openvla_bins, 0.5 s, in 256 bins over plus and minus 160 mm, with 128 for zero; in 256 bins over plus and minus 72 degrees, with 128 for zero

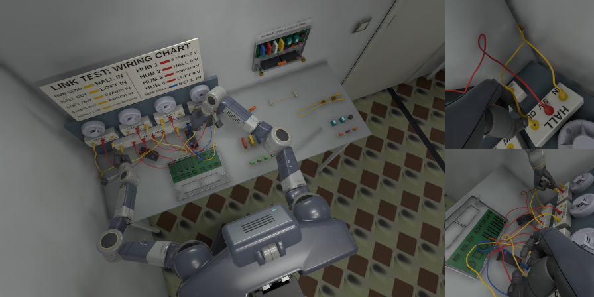R -90 -99 1320, 18 28 94, -94 33 8, 14, tips 17 26 107, 17 67 108, 7 44 74, -10 41 66, -21 39 60. L -527 10 1358, -43 -85 30, 22 -42 -88, 0, tips 15 -39 125, 16 -56 126, 6 -45 64, -10 -43 56, -22 -42 52. Base. Camera 1474, -3 -36 -93

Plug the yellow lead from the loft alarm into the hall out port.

128 128 128 128 128 128 37 128 128 128 128 128 128 128 128 128 128 128 128 128 128 128 125 114 135 126 126 121 1 128 128 128 128 128 128 128 128 128 128 128 128 128 128 128 128 128 128
